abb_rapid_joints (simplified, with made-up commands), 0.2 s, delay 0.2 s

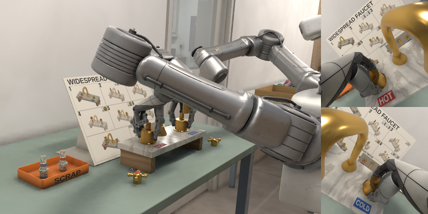R joints 110 60 -91 116 -104 70 -96, 558 -98 102, 0 0 -100, 100 1 0, 39, tips 14 22 134, 26 78 136, 7 78 136, -11 46 60. L joints 105 61 -84 116 -106 75 -98, 556 106 102, 0 0 -100, -100 0 0, 39, tips 14 -22 134, 26 -77 135, 7 -78 135, -11 -47 60. Torso joints 556. Base. Camera -112 996 428, 56 -80 -21, -81 -58 5
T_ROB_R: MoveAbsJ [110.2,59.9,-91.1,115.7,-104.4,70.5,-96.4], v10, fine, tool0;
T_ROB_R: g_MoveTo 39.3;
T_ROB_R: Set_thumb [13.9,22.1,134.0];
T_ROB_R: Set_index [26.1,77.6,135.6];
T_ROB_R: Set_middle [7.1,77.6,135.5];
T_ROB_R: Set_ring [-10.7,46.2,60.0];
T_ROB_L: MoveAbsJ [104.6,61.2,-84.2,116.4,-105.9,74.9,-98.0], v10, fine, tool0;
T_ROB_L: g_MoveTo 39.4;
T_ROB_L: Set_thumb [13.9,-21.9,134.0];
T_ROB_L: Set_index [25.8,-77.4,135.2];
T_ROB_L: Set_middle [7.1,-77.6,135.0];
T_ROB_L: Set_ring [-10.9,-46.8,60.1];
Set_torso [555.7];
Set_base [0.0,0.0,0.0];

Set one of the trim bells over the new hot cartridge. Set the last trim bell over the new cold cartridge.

T_ROB_R: MoveAbsJ [110.3,60.0,-91.0,115.7,-104.1,70.6,-96.6], v10, fine, tool0;
T_ROB_R: g_MoveTo 41.5;
T_ROB_R: Set_thumb [13.9,20.8,133.8];
T_ROB_R: Set_index [26.1,78.5,135.6];
T_ROB_R: Set_middle [7.1,78.6,135.5];
T_ROB_R: Set_ring [-10.7,46.2,59.9];
T_ROB_L: MoveAbsJ [104.8,61.3,-84.0,116.3,-105.5,75.0,-98.2], v10, fine, tool0;
T_ROB_L: g_MoveTo 41.7;
T_ROB_L: Set_thumb [13.8,-20.5,134.1];
T_ROB_L: Set_index [25.7,-78.5,135.1];
T_ROB_L: Set_middle [7.1,-78.6,135.0];
T_ROB_L: Set_ring [-11.6,-46.2,59.9];
Set_base [-0.1,-0.1,0.0];
